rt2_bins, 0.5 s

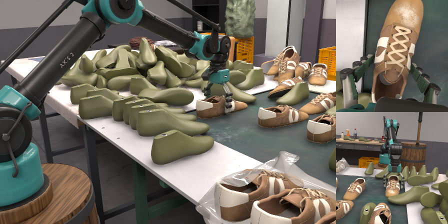R 698 616 14, 0 0 -100, 71 -70 0, 102. Camera 740 -648 415, -18 93 -31, 98 18 -4

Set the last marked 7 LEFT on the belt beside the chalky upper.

0 128 127 129 128 128 128 24
